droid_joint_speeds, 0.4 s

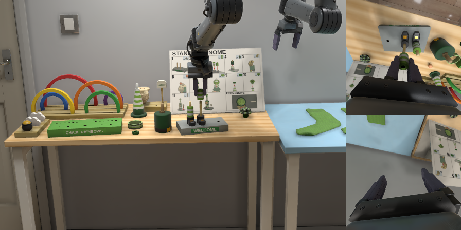R joints -21 -8 4 126 47 -85 -56, 335 -301 273, 31 0 -95, -1 100 0, 94. L joints -49 8 -7 121 -6 -56 -7, 177 200 156, 24 -10 -97, 38 92 -1, 25. Torso joints 786. Base. Camera -1499 984 614, 89 -35 -29, -38 -93 -3

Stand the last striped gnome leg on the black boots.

[0.00, 0.00, 0.00, 0.00, 0.00, 0.00, 0.00, 0.00, 0.07, 0.01, -0.04, -0.19, 0.07, 0.14, -0.04, 0.82, 0.000, 0.000, 0.000, 0.000]
